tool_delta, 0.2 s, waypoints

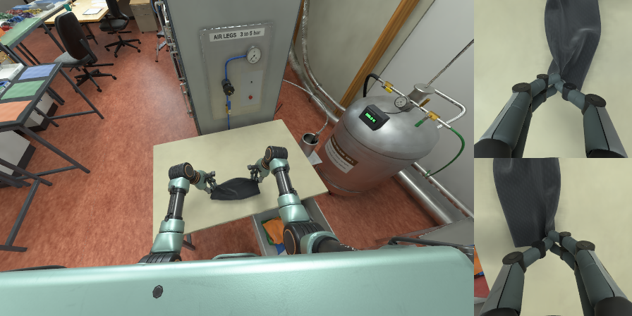R 92 751 408, -28 95 11, -21 -17 96, 0, tips 0 -9 145, 12 1 147, -12 1 147. L -122 751 359, 38 90 22, 20 15 -97, 0, tips 0 12 145, 12 3 145, -12 0 146. Base. Head -3 55. Camera 1606, 0 82 57, 100 0 0

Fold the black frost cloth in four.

R496514520502497501500t500511495i500491496m500492496 L491486517498494499500t500490496i500506497m500509496 B500500500 E499500
